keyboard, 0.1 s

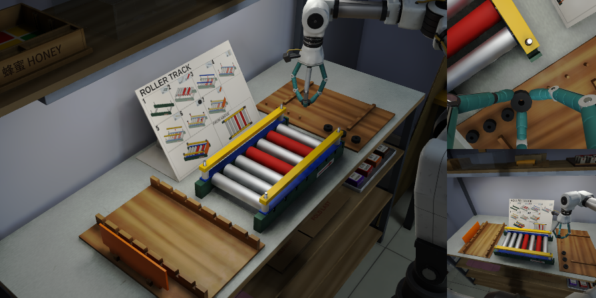R 262 874 1394, -1 100 0, 23 0 97, 24, tips 0 -18 199, 16 10 199, -16 9 199. Base. Camera 1815, -1 61 79, 100 1 0

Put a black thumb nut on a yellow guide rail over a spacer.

> a13 r6 s2 q10 x15
